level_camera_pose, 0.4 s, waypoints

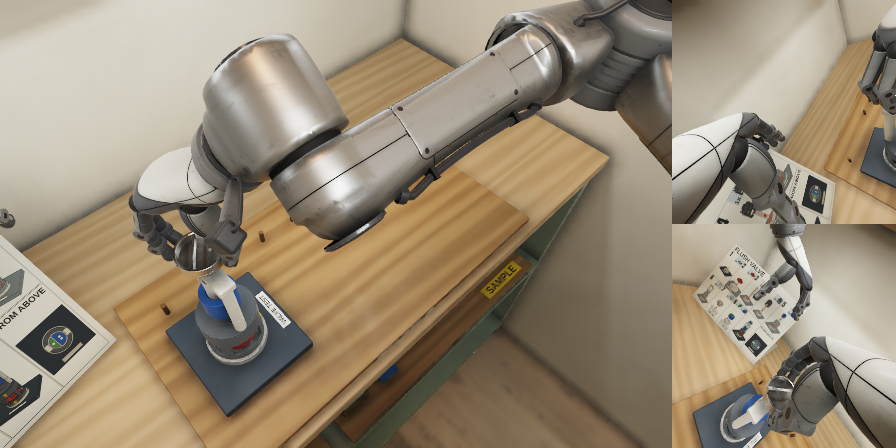R -154 416 275, 0 100 0, -95 0 31, 49, tips 13 17 134, 26 82 136, 7 83 135, -11 43 68. L -363 399 246, 0 100 0, 19 0 -98, 104, tips 9 10 133, 25 -112 135, 6 -113 135, -11 -113 131. Base. Camera 1491, -2 80 59, 100 2 0
R461604319500600500405500531049t500500500i500500500m500500500r500500500 L409600312500600500519500402104t500500500i500500500m500500500r500500500 B500500500

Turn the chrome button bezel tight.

R461604319500600500433500575034t500502500i500498500m500498500
